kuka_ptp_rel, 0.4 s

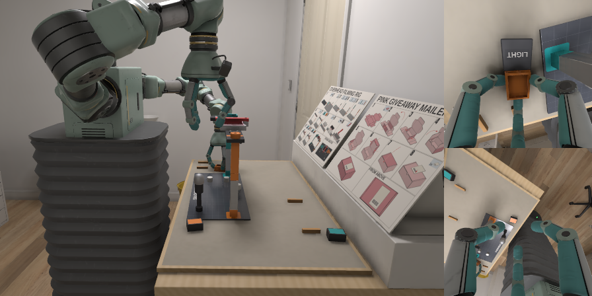R joints 134 68 -103 116 -114 137 -2, 356 -358 337, 0 0 -100, -100 -1 0, 52, tips 0 -34 146, 30 17 147, -29 17 147. L joints 90 59 -110 121 -119 77 -31, 398 259 33, 0 -14 -99, 31 -94 13, 43, tips 0 30 146, 25 -16 146, -25 -14 145. Torso joints 423. Base. Camera 391 -1045 455, 1 97 -25, 100 -1 1

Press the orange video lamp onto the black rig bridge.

R: GRIP(51.9)
L: PTP_REL {A1 4.57, A2 0.91, A3 2.14, A4 2.29, A5 2.26, A6 5.54, A7 3.56}
L: GRIP(28.3)
